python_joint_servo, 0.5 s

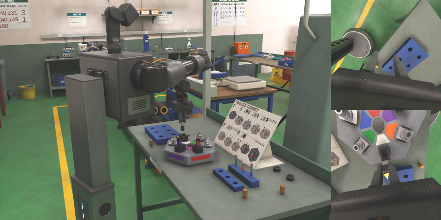R joints 95 -11 -113 75 -68 10 107, 509 52 178, 0 0 -100, -94 34 -1, 16. L joints 108 63 -117 127 -76 0 -113, 397 402 231, 0 0 -100, 100 9 0, 40. Torso joints 900. Base. Camera -721 -1260 751, 62 74 -27, 76 -65 -2
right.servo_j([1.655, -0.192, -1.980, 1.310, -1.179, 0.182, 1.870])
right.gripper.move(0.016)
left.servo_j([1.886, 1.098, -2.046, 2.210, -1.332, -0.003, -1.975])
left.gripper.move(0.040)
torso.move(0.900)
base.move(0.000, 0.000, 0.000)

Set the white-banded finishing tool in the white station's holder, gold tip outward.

right.servo_j([1.642, -0.187, -1.982, 1.314, -1.171, 0.164, 1.875])
right.gripper.move(0.000)
